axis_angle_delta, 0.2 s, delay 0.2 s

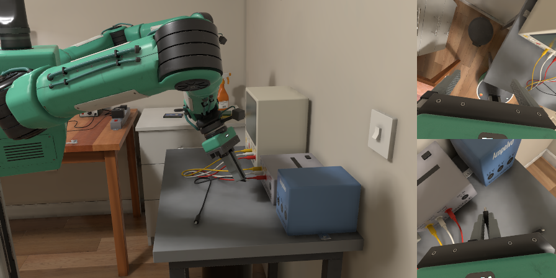R 556 -267 82, 35 -36 -87, -72 -70 0, 10. L 638 254 252, 0 0 -100, 0 -100 0, 110. Base. Camera 190 -1093 470, 31 90 -30, 94 -33 -2

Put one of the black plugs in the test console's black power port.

right position: 1.9 0.2 -1.5; rotation: 0.01 -0.01 1.00 17.4; gripper: 0.0
left position: 0.0 0.0 0.0
base: 0.0 0.0 0.0
